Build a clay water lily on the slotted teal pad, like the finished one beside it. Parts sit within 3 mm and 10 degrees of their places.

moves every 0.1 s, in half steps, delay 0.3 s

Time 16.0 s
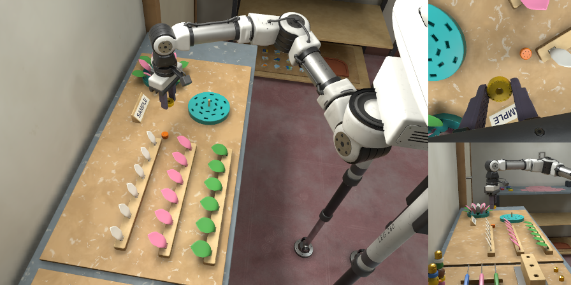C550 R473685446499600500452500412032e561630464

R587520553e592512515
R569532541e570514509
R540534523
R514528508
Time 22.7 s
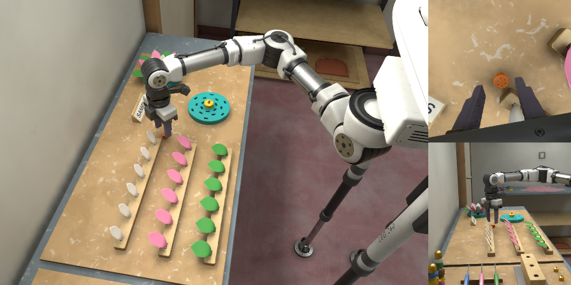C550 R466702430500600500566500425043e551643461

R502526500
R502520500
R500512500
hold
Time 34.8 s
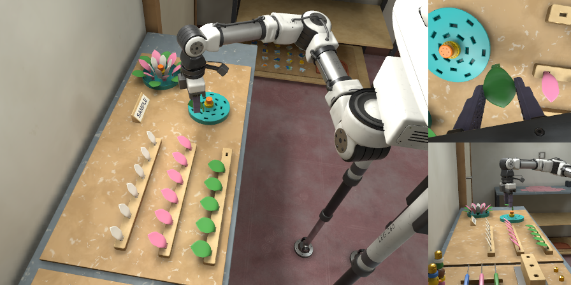C550 R490683443502600500524500403041e575632468

R494552516e500526504
R502542502e504518504
R500526500
R500512500
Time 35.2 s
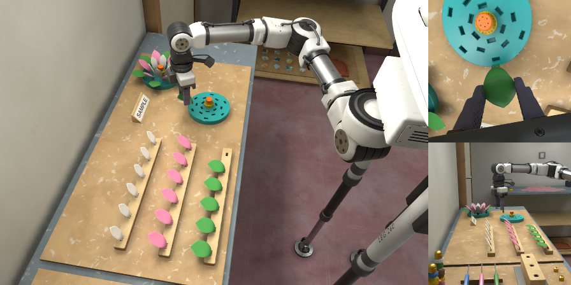C550 R482691456502600501536501407041e570637468

hold
hold
hold
R500502498
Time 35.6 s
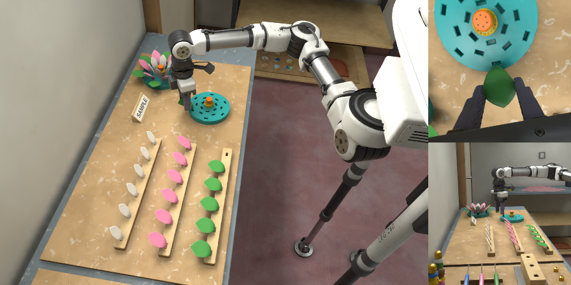C550 R482696456501600502536501407041e571639469

R500506498
R500510500498498500500
R500512500
R500512500
R500512500
R500510502
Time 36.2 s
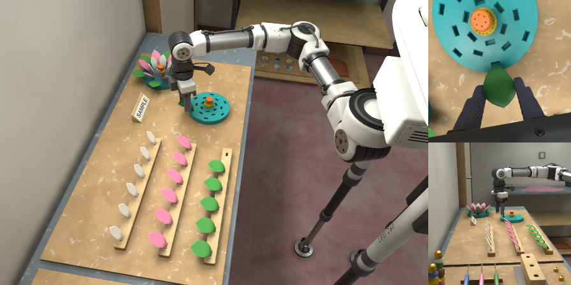C550 R482697456501600502536501407041e571640469

R502512500
R502510500
R502510500
hold
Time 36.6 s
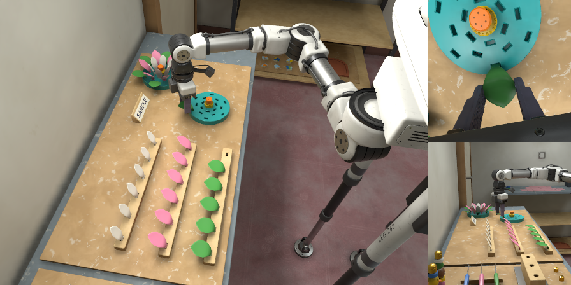C550 R482699456501600501536501407041e571642469

R500504500
hold
hold
hold
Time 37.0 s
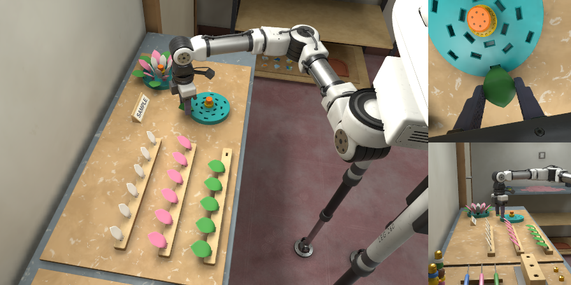C550 R483701456501600501537501407041e571643469

R500500500500500500507
hold
hold
hold
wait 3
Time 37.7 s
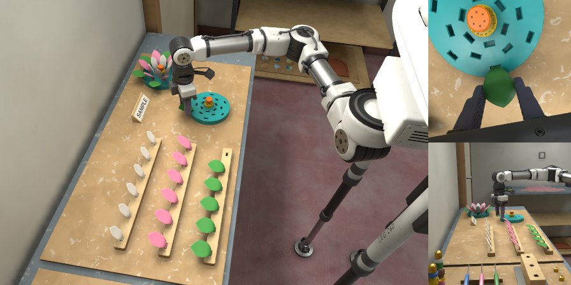C550 R483701456501600501536501407047e571643469

hold
R500484500
R500468500
R500452500e498468496
R502446496500502500500
R512446474500508500500
R523454444500514500506
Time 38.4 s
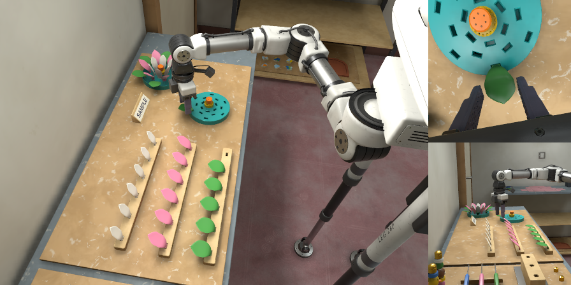C550 R483698456501600501536501407048e571642469

R535468415502520498500
R543482397500526496500e508478498
R548494389500532496500e504476496
R548498387500534496500e498476494
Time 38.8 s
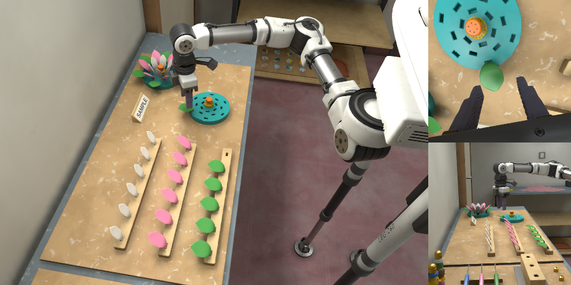C550 R485688450501600501532501405048e572635468

R548500385500534496500e488480492
R546500383498534498500e484480490
R546504387498530498500e478480488
R546512391498526498500e470486486
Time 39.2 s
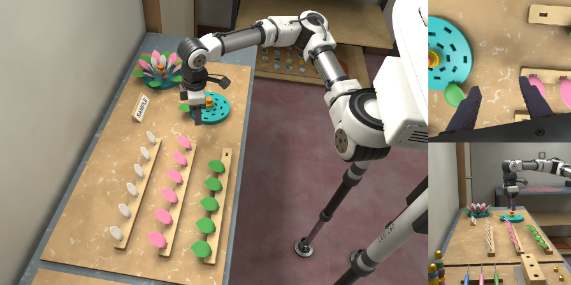C550 R494685429503600501511501401054e573631468

R539524407498520498500e466494486
R529536430498514498500e468502488
R515542462
R506540486
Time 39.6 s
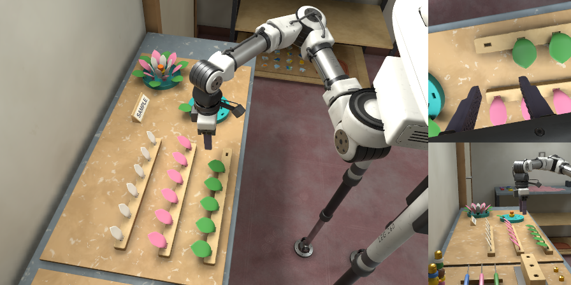C550 R504686406505600500490501400054e569626465

R500530498
R500518500500500500500
R500508500
hold
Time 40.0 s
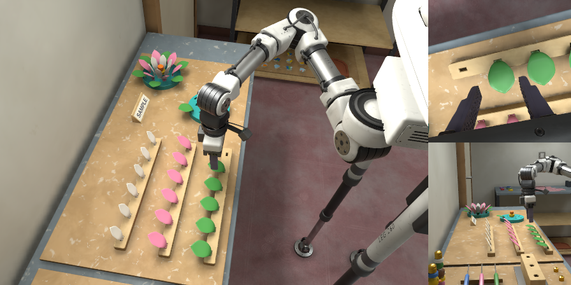C550 R508694396505600499484500401054e564628464

hold
R500512498
R500522496
R502526496
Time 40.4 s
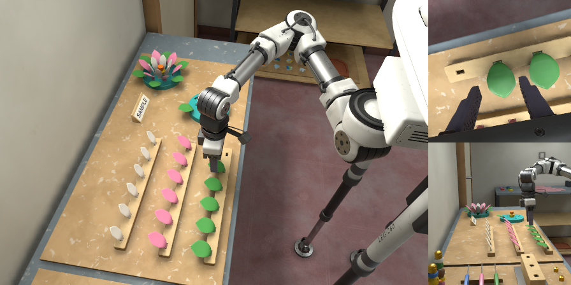C550 R508697396505600499484500401054e564629464

R502522498
R502514500
R500508500
R500504500
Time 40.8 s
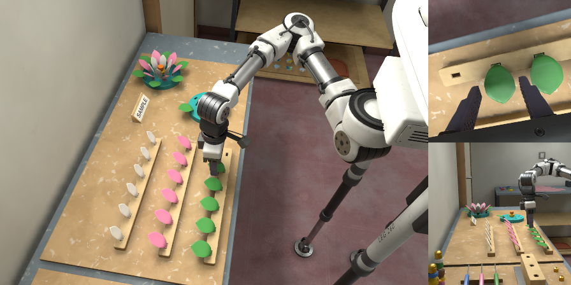C550 R508701396505600499484500401054e563631464

hold
hold
R500500500500500500485
hold
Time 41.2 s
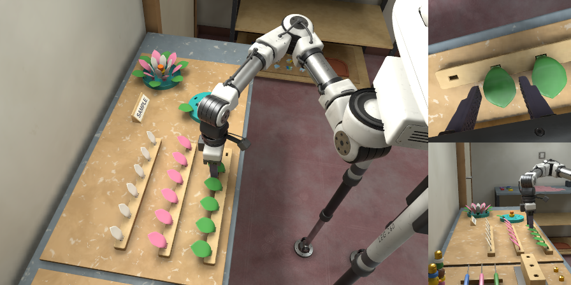C550 R508702396505600499484500401054e563632465

hold
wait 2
R500500500500500500496
hold
hold
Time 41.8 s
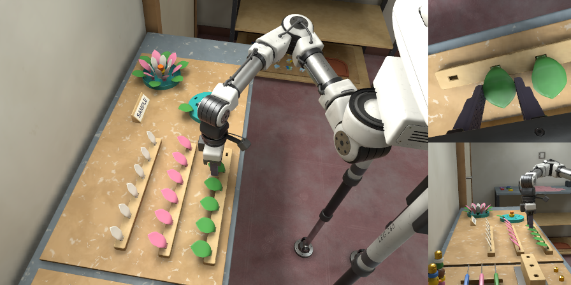C550 R508702395505600499484500401041e563632465

R500492500
R498482500
R498466500e504478496
R500454500e508472496
R500442500e510470496
R500440500e508474496
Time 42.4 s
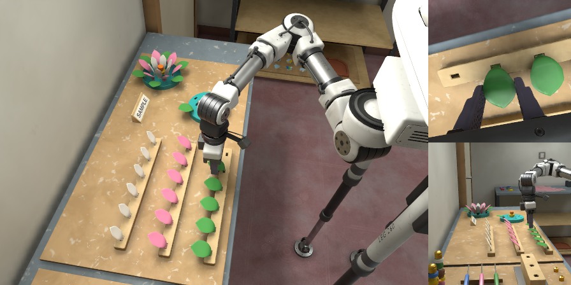C550 R508700396506600499484500401041e563632465

R500460500e504482496
hold
hold
hold
